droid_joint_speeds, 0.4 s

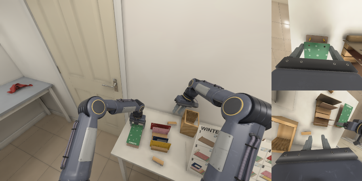R joints 10 39 -2 69 -2 75 -15, 552 -286 211, -5 31 -95, -7 95 31, 32. L joints -12 68 17 71 -42 58 -147, 547 -14 49, 0 0 -100, -26 -97 0, 89. Torso joints 567. Base. Camera 61 -1 774, 79 0 -61, 0 -100 0

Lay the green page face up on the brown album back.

[0.05, -0.03, -0.27, -0.08, -0.40, -0.16, -0.04, 0.71, 0.00, 0.00, 0.00, 0.00, 0.00, -0.01, 0.00, 0.36, 0.000, 0.000, 0.000, 0.000]
